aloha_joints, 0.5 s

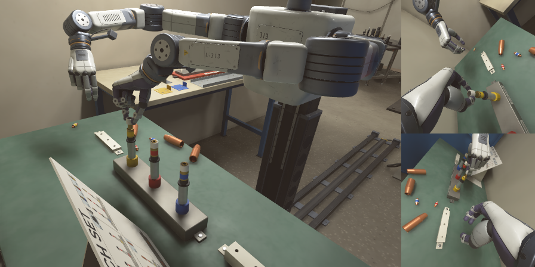R joints 94 62 -96 76 125 -68 -62, 584 -349 171, -1 0 -100, 34 94 0, 30, tips 15 24 124, 24 69 125, 6 69 125, -10 40 66, -21 39 59. L joints 96 15 -97 87 86 -45 -9, 578 -104 185, 27 2 -96, -18 98 -3, 5, tips 16 -33 124, 15 -62 125, 7 -45 63, -10 -42 56, -22 -42 51. Torso joints 688. Base. Camera 879 488 502, -60 -64 -48, -75 66 7
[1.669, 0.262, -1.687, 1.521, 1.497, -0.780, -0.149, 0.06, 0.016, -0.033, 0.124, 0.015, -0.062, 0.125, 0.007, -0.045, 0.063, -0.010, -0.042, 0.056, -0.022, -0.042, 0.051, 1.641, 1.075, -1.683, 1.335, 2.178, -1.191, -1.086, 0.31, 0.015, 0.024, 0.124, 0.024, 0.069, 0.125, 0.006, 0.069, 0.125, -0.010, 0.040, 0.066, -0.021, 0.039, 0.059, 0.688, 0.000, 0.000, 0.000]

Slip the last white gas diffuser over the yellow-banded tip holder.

[1.644, 0.261, -1.700, 1.521, 1.468, -0.760, -0.141, 0.00, 0.017, -0.044, 0.121, 0.017, -0.051, 0.122, 0.007, -0.044, 0.063, -0.010, -0.042, 0.056, -0.021, -0.041, 0.052, 1.641, 1.075, -1.683, 1.335, 2.178, -1.190, -1.086, 0.31, 0.014, 0.025, 0.124, 0.024, 0.069, 0.125, 0.006, 0.069, 0.125, -0.010, 0.040, 0.066, -0.021, 0.039, 0.059, 0.688, 0.000, 0.000, 0.000]
